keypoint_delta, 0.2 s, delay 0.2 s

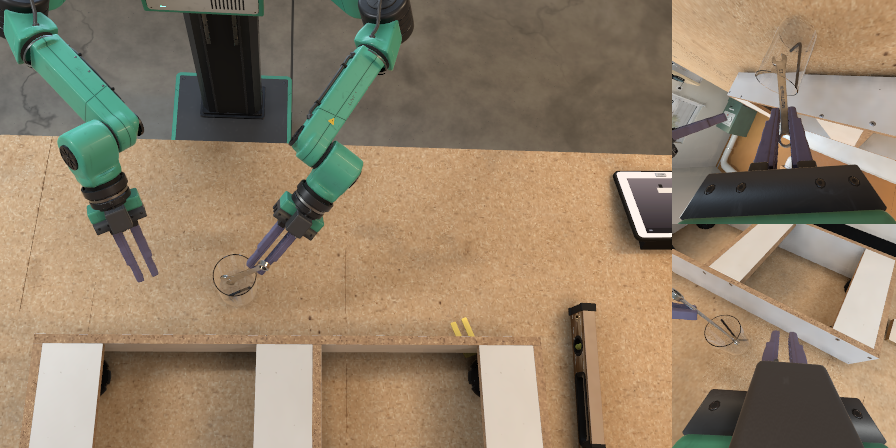R -225 1077 259, 30 69 -65, -91 0 -42, 13. L -40 1120 287, -58 56 -60, 81 43 -39, 12. Camera 1281, 8 95 31, 100 -9 0

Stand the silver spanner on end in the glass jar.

R500500500500500500500500500 L499530501491496505511506496
